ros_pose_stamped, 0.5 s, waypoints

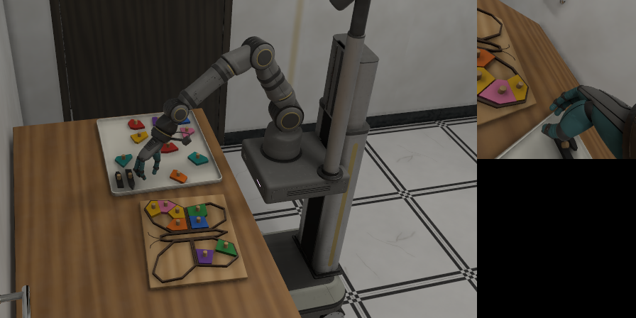R 553 130 881, 1 1 -100, 93 36 1, 26, tips 13 20 105, 20 59 106, 6 58 105. Base. Camera 794 1642 2053, -27 -76 -59, -96 29 6
pose: {position: {x: 0.5527, y: 0.1295, z: 0.8815}, orientation: {x: 0.567, y: 0.824, z: 0.007, w: 0.001}}
gripper: {position: 0.0261}
thumb: {thumb_x: 0.0132, thumb_y: 0.0199, thumb_z: 0.1047}
index: {index_x: 0.0203, index_y: 0.0588, index_z: 0.1058}
middle: {middle_x: 0.0058, middle_y: 0.0584, middle_z: 0.1054}
base: {forward: 0.0000, left: 0.0000, turn_left: 0.000}

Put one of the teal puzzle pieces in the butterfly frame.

pose: {position: {x: 0.6069, y: -0.0498, z: 0.8733}, orientation: {x: 0.646, y: 0.763, z: -0.001, w: 0.002}}
gripper: {position: 0.0262}
thumb: {thumb_x: 0.0133, thumb_y: 0.0199, thumb_z: 0.1047}
index: {index_x: 0.0208, index_y: 0.0590, index_z: 0.1059}
middle: {middle_x: 0.0058, middle_y: 0.0585, middle_z: 0.1054}
base: {forward: 0.0001, left: -0.0001, turn_left: 0.000}
